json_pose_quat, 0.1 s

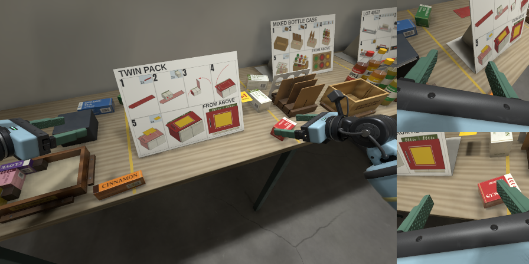R 597 -299 118, 68 48 -55, 58 -81 0, 106. L 501 333 201, 79 -44 -44, -48 -88 1, 81. Base. Head 0 46. Camera 167 0 528, 70 0 -72, 0 -100 0
{"right": {"position": [0.597, -0.299, 0.118], "rotation": [0.145, -0.840, -0.268, -0.449], "gripper": 0.106}, "left": {"position": [0.501, 0.333, 0.201], "rotation": [0.135, 0.821, -0.209, 0.513], "gripper": 0.081}, "base": [0.000, 0.000, 0.000], "head": [0.001, 0.802]}

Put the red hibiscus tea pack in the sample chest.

{"right": {"position": [0.629, -0.330, 0.104], "rotation": [0.158, -0.829, -0.296, -0.448]}, "head": [-0.002, 0.802]}
